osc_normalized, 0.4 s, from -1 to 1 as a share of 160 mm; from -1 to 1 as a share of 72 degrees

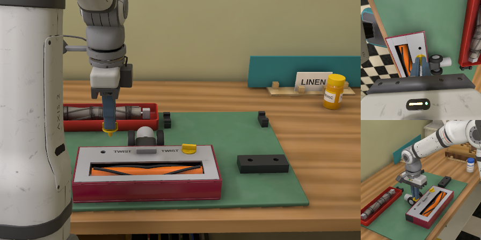R 477 87 125, 1 -1 -100, 95 30 0, 5. Base. Camera -309 -279 587, 85 24 -47, 29 -96 3

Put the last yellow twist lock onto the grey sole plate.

[-0.029, 0.064, 0.000, -0.001, -0.002, 0.045, 1.00, 0.000, 0.000, 0.000]
